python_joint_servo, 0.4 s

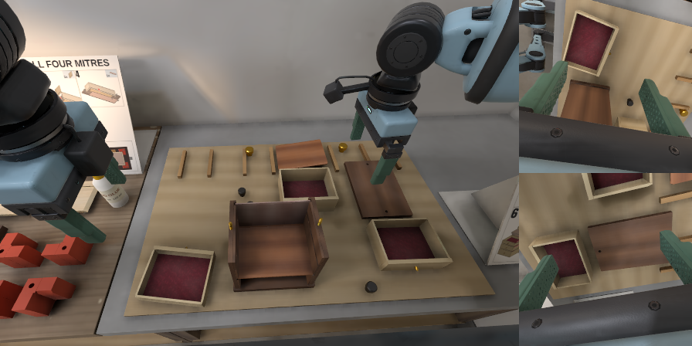R joints 137 42 -111 103 102 -84 -33, 500 -230 187, -1 -7 -100, 100 1 -1, 110. L joints 137 50 -91 130 -72 92 -10, 366 191 253, 4 0 -100, 100 0 4, 78. Torso joints 417. Base. Head -3 50. Camera 185 -4 520, 64 -3 -77, -5 -100 0
right.servo_j([2.389, 0.736, -1.934, 1.802, 1.786, -1.472, -0.577])
right.gripper.move(0.110)
left.servo_j([2.388, 0.879, -1.588, 2.277, -1.253, 1.612, -0.166])
left.gripper.move(0.078)
torso.move(0.417)
base.move(0.000, 0.000, 0.000)
head.move(-0.052, 0.874)

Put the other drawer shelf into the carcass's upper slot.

right.servo_j([2.234, 0.467, -1.924, 1.396, 1.743, -1.449, -0.696])
left.servo_j([2.381, 1.057, -1.577, 2.253, -1.233, 1.704, -0.355])
torso.move(0.419)
head.move(-0.054, 0.874)
